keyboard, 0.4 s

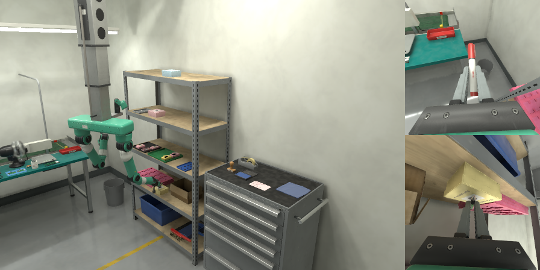R -400 1317 2536, 14 62 77, -98 0 18, 9. L -961 941 2654, -41 54 73, 84 -7 53, 15. Base. Camera 1390, 0 30 95, 100 -1 0

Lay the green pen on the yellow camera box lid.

R> f8 x9 L> x15
